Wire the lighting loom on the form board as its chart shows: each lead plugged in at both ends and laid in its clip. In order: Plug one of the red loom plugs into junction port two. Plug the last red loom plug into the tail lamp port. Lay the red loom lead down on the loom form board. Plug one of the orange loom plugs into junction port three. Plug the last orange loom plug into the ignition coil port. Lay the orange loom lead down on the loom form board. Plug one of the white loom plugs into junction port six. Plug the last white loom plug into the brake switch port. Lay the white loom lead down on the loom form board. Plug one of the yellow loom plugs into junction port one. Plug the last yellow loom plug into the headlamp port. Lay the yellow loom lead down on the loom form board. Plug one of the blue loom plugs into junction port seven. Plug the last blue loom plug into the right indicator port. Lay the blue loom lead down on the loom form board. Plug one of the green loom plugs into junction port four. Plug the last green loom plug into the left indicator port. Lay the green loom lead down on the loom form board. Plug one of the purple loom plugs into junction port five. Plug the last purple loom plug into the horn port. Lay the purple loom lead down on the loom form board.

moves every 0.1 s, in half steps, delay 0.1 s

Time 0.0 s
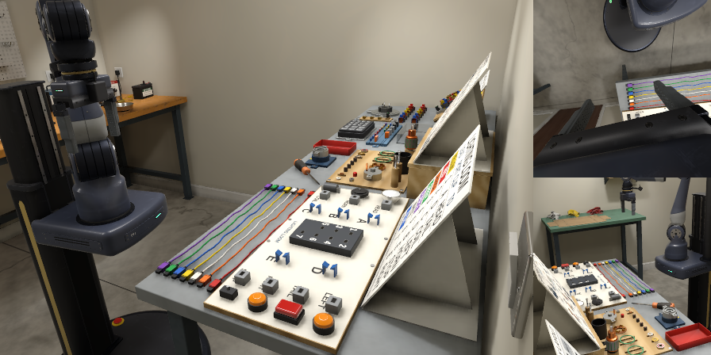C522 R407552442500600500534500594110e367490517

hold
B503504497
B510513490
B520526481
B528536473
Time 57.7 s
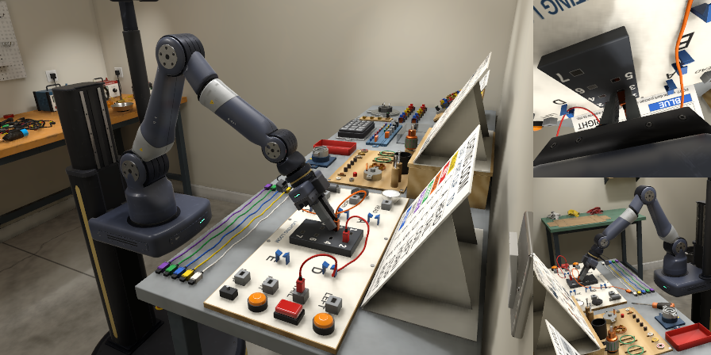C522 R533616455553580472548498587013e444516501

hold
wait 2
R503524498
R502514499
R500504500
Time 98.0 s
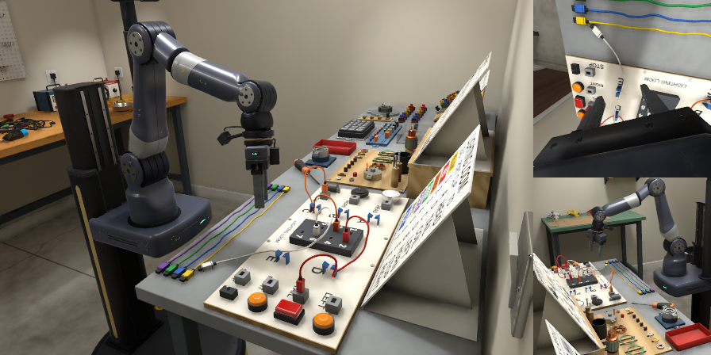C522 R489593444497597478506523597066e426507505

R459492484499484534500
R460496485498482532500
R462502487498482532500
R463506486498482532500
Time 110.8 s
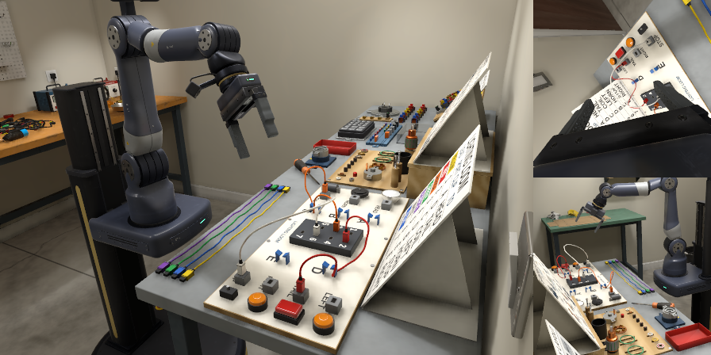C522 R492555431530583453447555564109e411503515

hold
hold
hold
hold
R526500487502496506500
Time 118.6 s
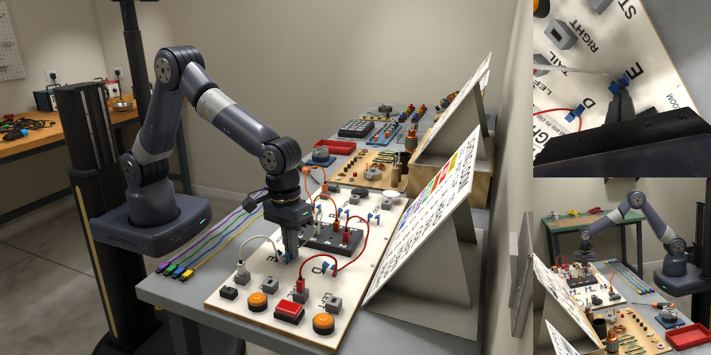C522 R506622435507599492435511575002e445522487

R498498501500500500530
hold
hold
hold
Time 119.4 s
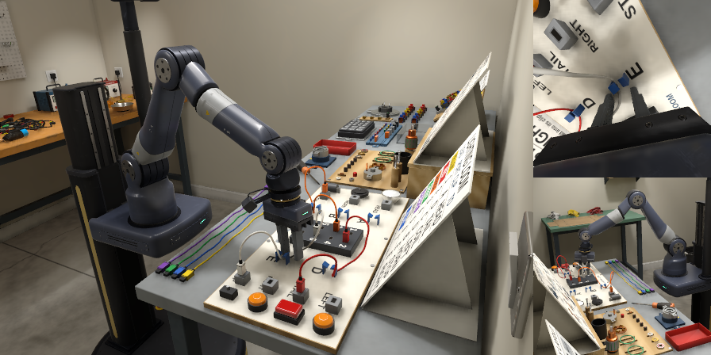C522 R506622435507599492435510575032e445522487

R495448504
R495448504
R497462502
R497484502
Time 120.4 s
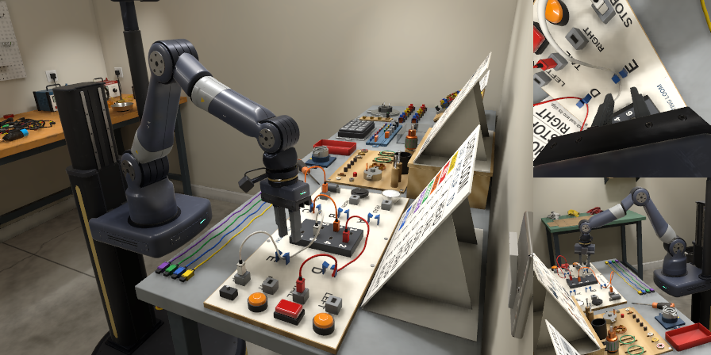C522 R505611436507599492435510575032e441518490

R481418502481492518500
R467418500477492523495
R445434498476490524500
R421456494476490524500
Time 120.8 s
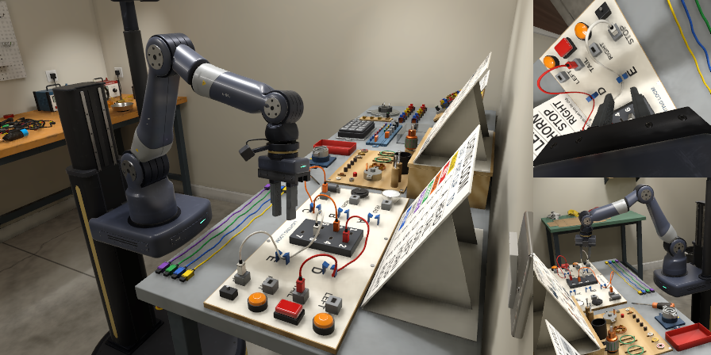C522 R499594436493597477429511570027e436513499

R404474492477490523500
R397486489477492523500
R394494489476492524500
R400504490477490526500
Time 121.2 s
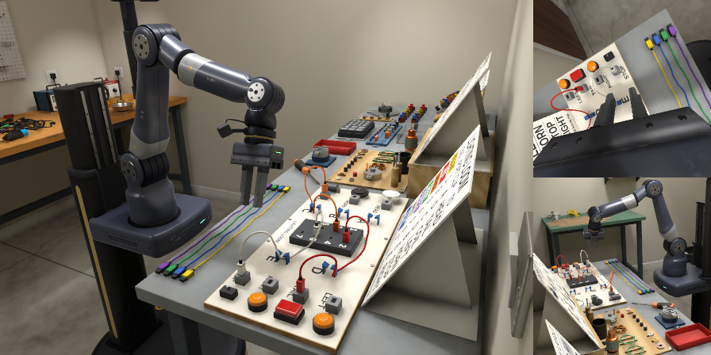C522 R482589434481590461423511563027e428508504

R410522492477490526500
R419540495476492524500
R433560497476490524500
R445574498477490523500
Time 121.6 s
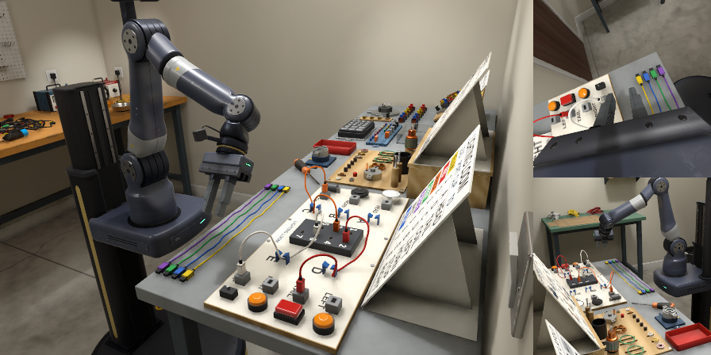C522 R462594432468577444418507556027e422506508

R456578499479492522500
R463576499482494519500
R475564494487494513500
R485548491492496506500
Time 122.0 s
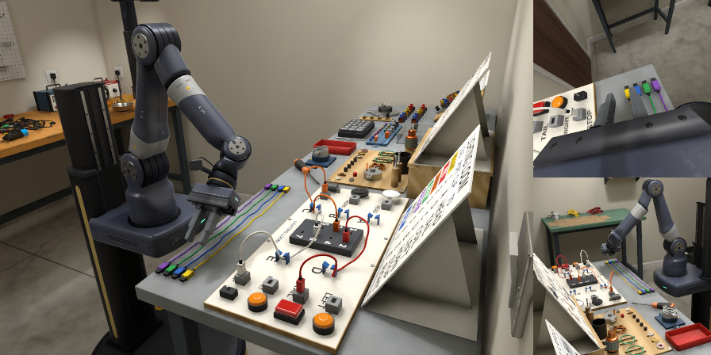C522 R452610432461561431414501550027e431509503

R493524495
hold
hold
hold
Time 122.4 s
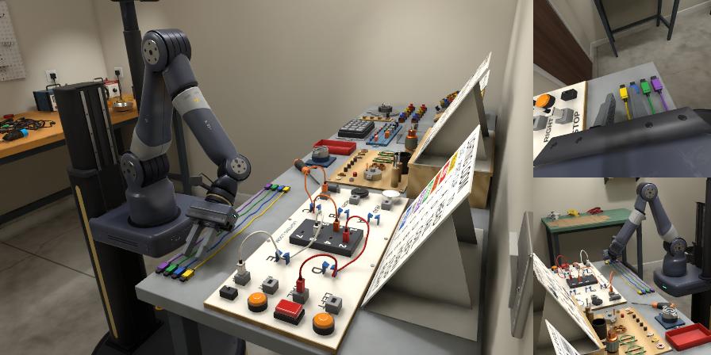C522 R450617431460557428413501549027e436512499

R500500500
hold
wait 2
R499510498500500500485
R499520496
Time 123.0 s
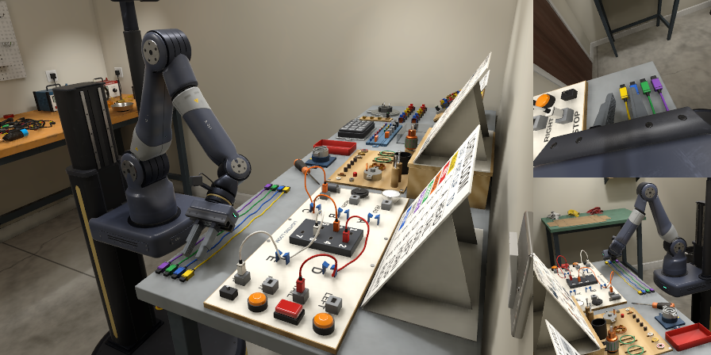C522 R450617431460557428413501549027e436513499

R499524496500502500500
R499524498
R498520501
R500518500
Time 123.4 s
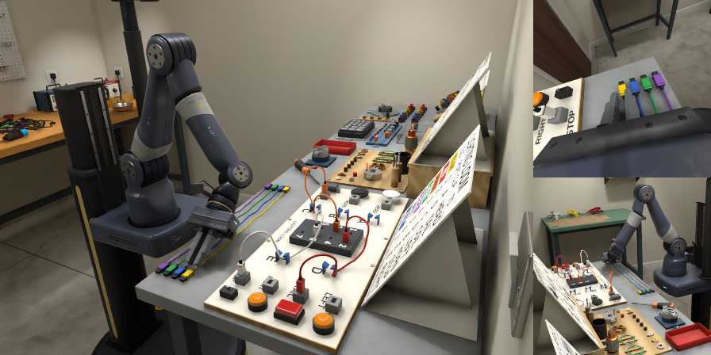C522 R450622430460557429413501549012e439515496

R508512497
R514504492
hold
R503498498
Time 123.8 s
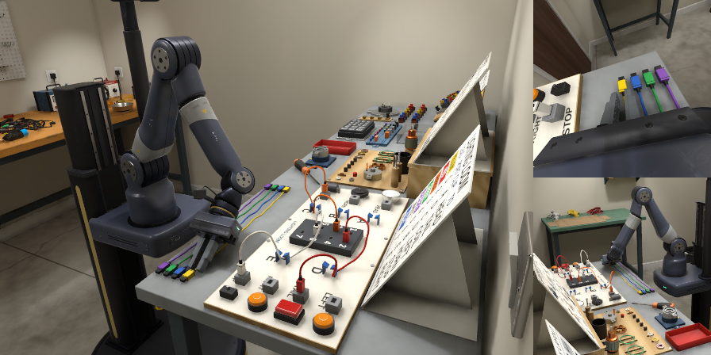C522 R452625429460557429413500549012e442517495

R498500501
R496500501500500500509
hold
hold
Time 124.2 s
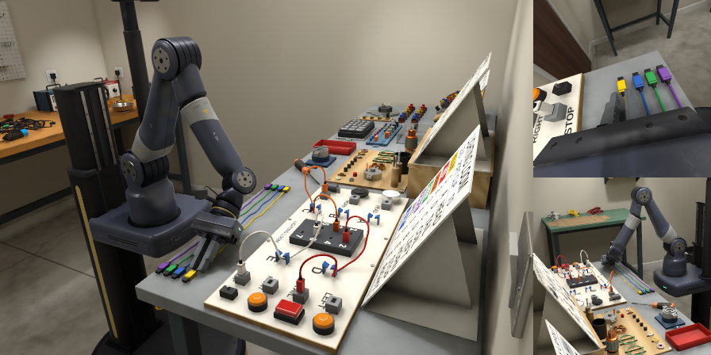C522 R452625429460557429413500549015e442517495

hold
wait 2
R498498501500502500500
R496498498500504500500
R493500491
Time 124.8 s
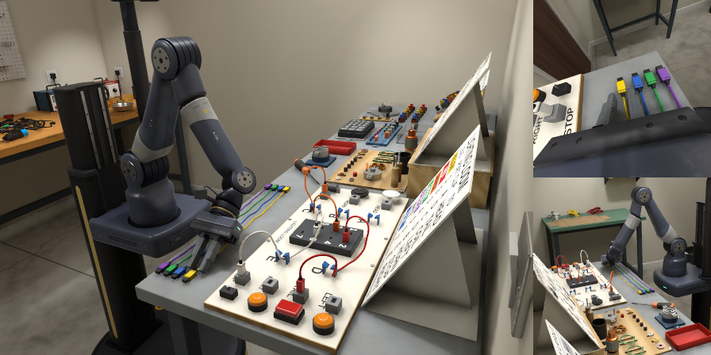C522 R452624429459557429414500551021e442517495

R488500484
R486500483
R488498482
hold
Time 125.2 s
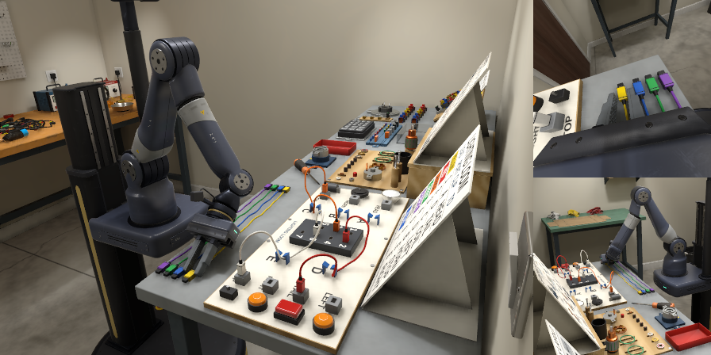C522 R449624425458557429414500551021e441517492

R498500497
hold
R498500501500500500479
hold
hold
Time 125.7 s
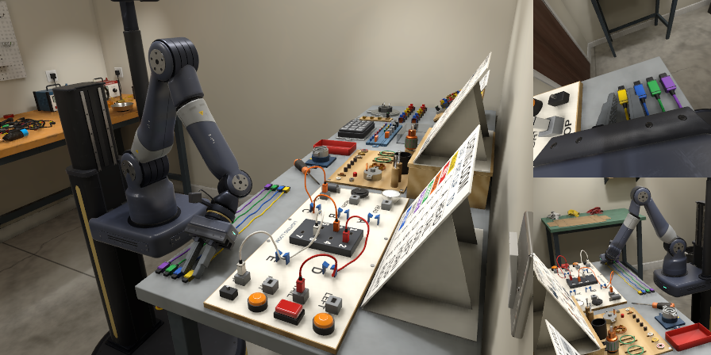C522 R449625425458557429414500551017e441517492

hold
hold
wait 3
R500468500502506493500
R501434502505512483500
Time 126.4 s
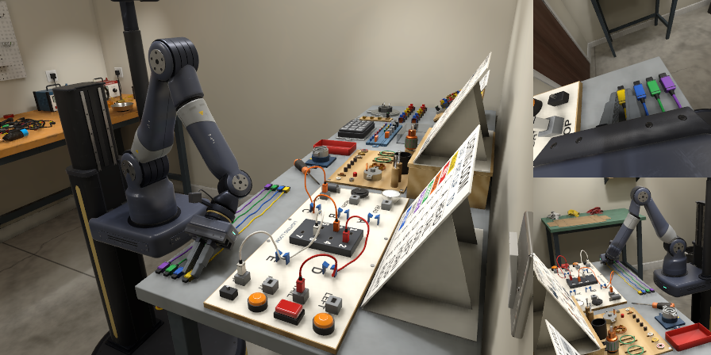C522 R449625425458557429414500551013e441517492

R502414503506516475500
R504410505506520472500
R508406507508522471500
R511406507508522471500
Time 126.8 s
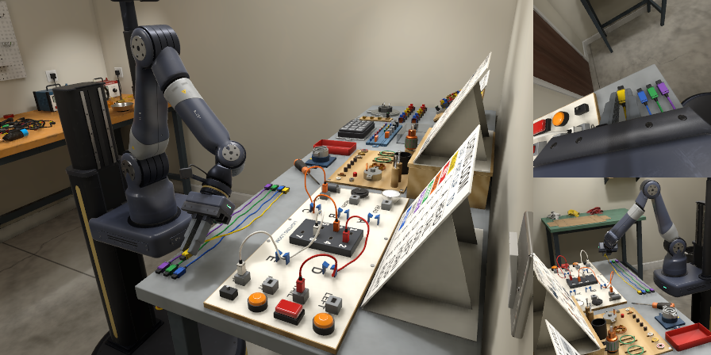C522 R450605426462568438423513562013e424507504

R513412507508522471500
R521416507508522471500
R529428508509520473500
R537440511508520471500
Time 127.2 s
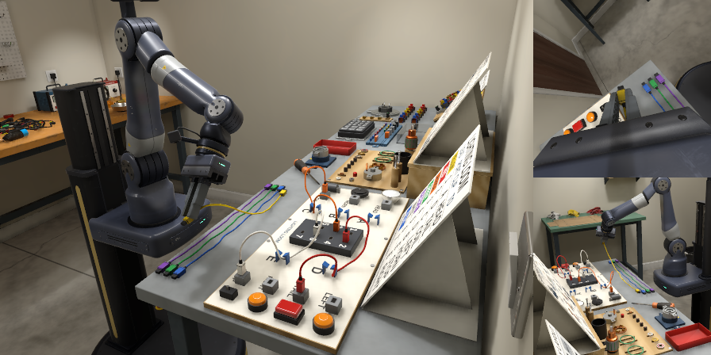C522 R453588427468579447436523574013e417504510

R551452516508522471500
R562460517508522471500
R572474520508520471500
R581482522508520471500
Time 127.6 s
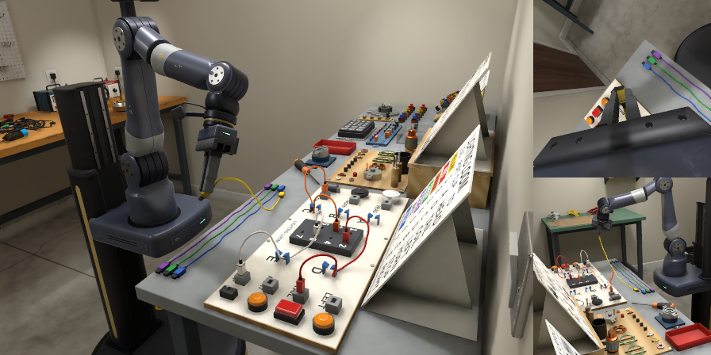C522 R466576431480588458457531585013e417504510

R591492525508522471500
R595496524508522471500
R597498526509520470500
R597498526509520470500
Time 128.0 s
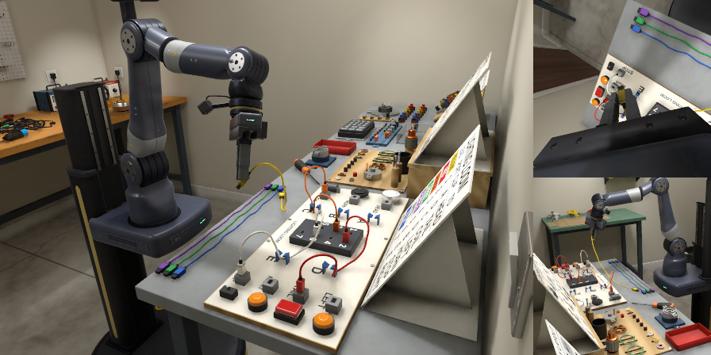C522 R486574437493594466479532592013e424506507

R597496526506520469500
R600496526506520469500
R600496526509520470500
R595498524509520470500
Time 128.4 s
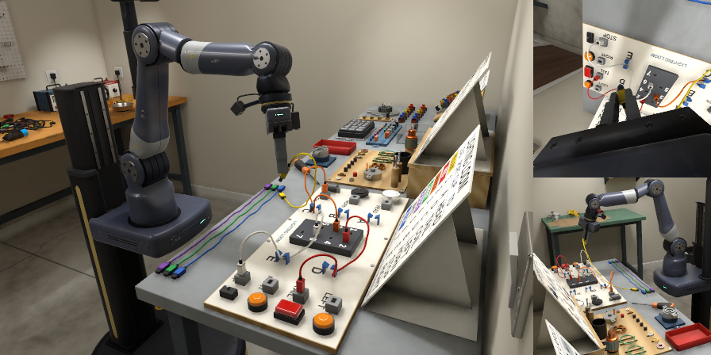C522 R505574442508595470498530595013e430509505

R591504522506522469500
R583514521506522469500
R572530517508520468500
R560546514508520468500
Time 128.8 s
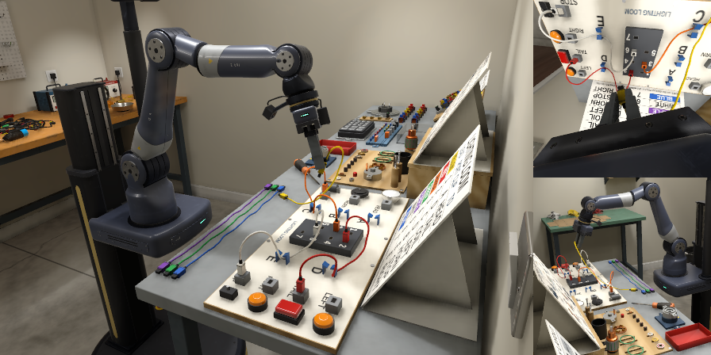C522 R525575447524593474519522596013e438512503

R544562511508520471500
R535574508508520471500
R528586506508520471500
R521586504506520472500
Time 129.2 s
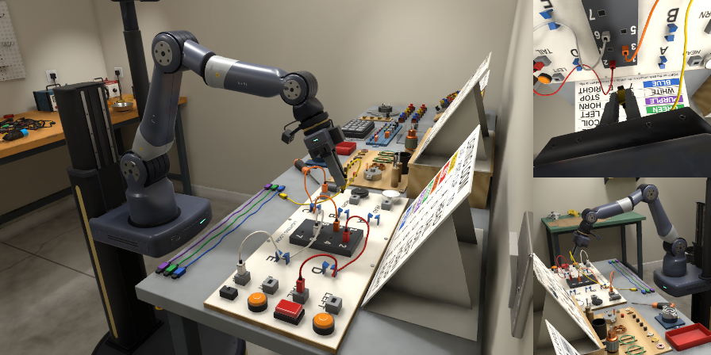C522 R537588450540588474537510592013e441514503

R512576503505514481500
R507568502503508488500
R501554502
R498540501
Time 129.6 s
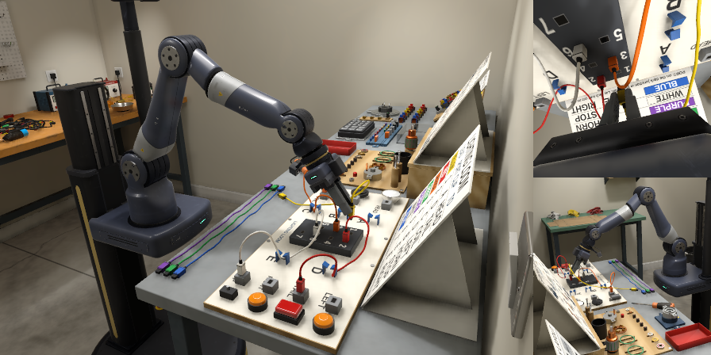C522 R541607450551582473548499587013e446517500

R497518500
R497506500
hold
hold
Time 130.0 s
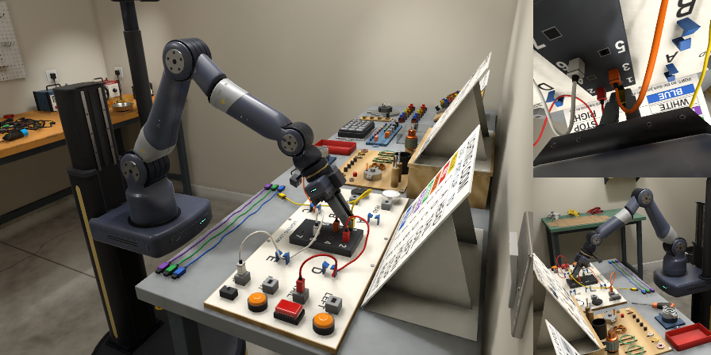C522 R541611450551582473548499588013e448518500

hold
R497502500
R497506500
R497506500
hold
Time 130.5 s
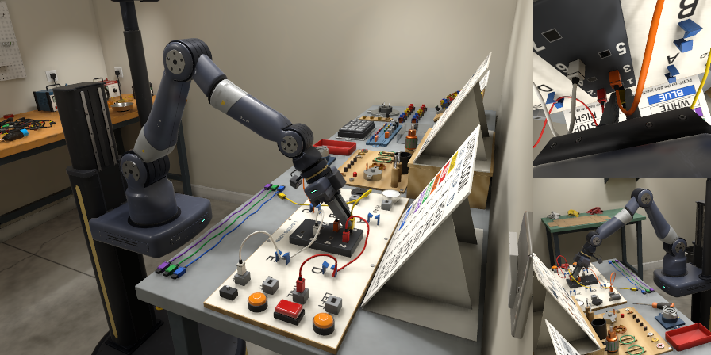C522 R541612450551582473548500588013e448518499

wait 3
R497500500
R497502500
R497506500
R498510501
